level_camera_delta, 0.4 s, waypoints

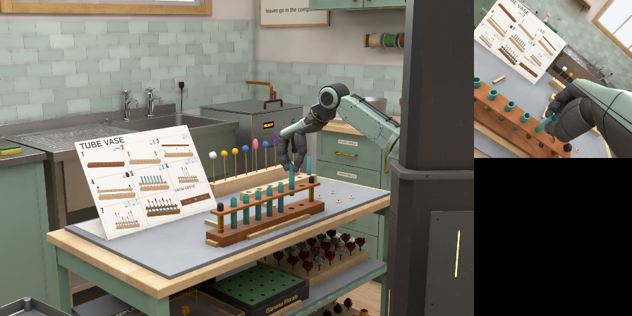R 164 412 1724, -4 100 5, -70 -7 71, 7, tips 19 43 148, 31 69 150, 8 70 150, -14 51 67. Base. Camera 592, 0 22 98, 100 1 0

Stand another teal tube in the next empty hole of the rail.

R501545501500500500493t502510497i499494498m500495498r500500500 B500500500
